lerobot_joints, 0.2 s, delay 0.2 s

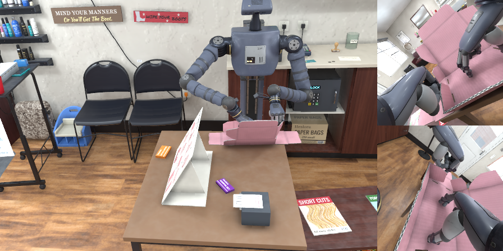R joints 61 36 -80 91 83 -48 -30, 515 -56 816, 2 1 -100, 22 98 1, 85, tips 15 -5 124, 24 97 125, 7 94 124, -10 40 66, -21 39 59. L joints 11 18 -42 122 -19 -79 47, 489 85 849, 31 1 -95, -95 -3 -31, 0, tips 21 -44 80, 18 -47 124, 7 -44 75, -10 -40 66, -22 -39 60. Torso joints 689. Base. Camera 2164 -158 1828, -86 -12 -49, -10 99 -6
{"right_j1.pos": 60.8, "right_j2.pos": 36.0, "right_j3.pos": -80.5, "right_j4.pos": 91.4, "right_j5.pos": 83.5, "right_j6.pos": -48.1, "right_j7.pos": -30.2, "right_grip.pos": 89, "right_thumb_x.pos": 15.0, "right_thumb_y.pos": -4.5, "right_thumb_z.pos": 123.7, "right_index_x.pos": 23.9, "right_index_y.pos": 96.7, "right_index_z.pos": 125.5, "right_middle_x.pos": 6.8, "right_middle_y.pos": 94.5, "right_middle_z.pos": 124.4, "right_ring_x.pos": -9.6, "right_ring_y.pos": 40.5, "right_ring_z.pos": 66.1, "right_little_x.pos": -21.3, "right_little_y.pos": 39.3, "right_little_z.pos": 59.3, "left_j1.pos": 11.5, "left_j2.pos": 18.1, "left_j3.pos": -42.2, "left_j4.pos": 121.5, "left_j5.pos": -18.7, "left_j6.pos": -79.3, "left_j7.pos": 47.4, "left_grip.pos": 0, "left_thumb_x.pos": 20.9, "left_thumb_y.pos": -44.2, "left_thumb_z.pos": 80.2, "left_index_x.pos": 17.6, "left_index_y.pos": -46.8, "left_index_z.pos": 124.2, "left_middle_x.pos": 6.5, "left_middle_y.pos": -44.0, "left_middle_z.pos": 74.6, "left_ring_x.pos": -10.0, "left_ring_y.pos": -39.9, "left_ring_z.pos": 66.0, "left_little_x.pos": -22.2, "left_little_y.pos": -38.8, "left_little_z.pos": 59.8, "t1.pos": 689.3, "forward.pos": 0.0, "left.pos": 0.0, "turn_left.pos": 0.0}

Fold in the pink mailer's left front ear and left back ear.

{"right_j1.pos": 59.9, "right_j2.pos": 35.5, "right_j3.pos": -80.9, "right_j4.pos": 89.7, "right_j5.pos": 83.8, "right_j6.pos": -47.8, "right_j7.pos": -31.5, "right_grip.pos": 89, "right_thumb_x.pos": 15.0, "right_thumb_y.pos": -0.5, "right_thumb_z.pos": 124.7, "right_index_x.pos": 23.9, "right_index_y.pos": 96.6, "right_index_z.pos": 125.5, "right_middle_x.pos": 4.8, "right_middle_y.pos": 102.5, "right_middle_z.pos": 126.4, "right_ring_x.pos": -10.5, "right_ring_y.pos": 40.4, "right_ring_z.pos": 65.7, "right_little_x.pos": -21.1, "right_little_y.pos": 39.3, "right_little_z.pos": 59.4, "left_j1.pos": 11.8, "left_j2.pos": 18.1, "left_j3.pos": -42.0, "left_j4.pos": 121.0, "left_j5.pos": -18.3, "left_j6.pos": -79.1, "left_j7.pos": 47.3, "left_grip.pos": 0, "left_thumb_x.pos": 21.4, "left_thumb_y.pos": -44.6, "left_thumb_z.pos": 80.2, "left_index_x.pos": 17.0, "left_index_y.pos": -47.8, "left_index_z.pos": 124.9, "left_middle_x.pos": 6.5, "left_middle_y.pos": -44.0, "left_middle_z.pos": 74.7, "left_ring_x.pos": -9.9, "left_ring_y.pos": -39.9, "left_ring_z.pos": 65.9, "left_little_x.pos": -22.5, "left_little_y.pos": -39.1, "left_little_z.pos": 60.1, "t1.pos": 688.4, "forward.pos": 0.0, "left.pos": 0.0, "turn_left.pos": 0.0}
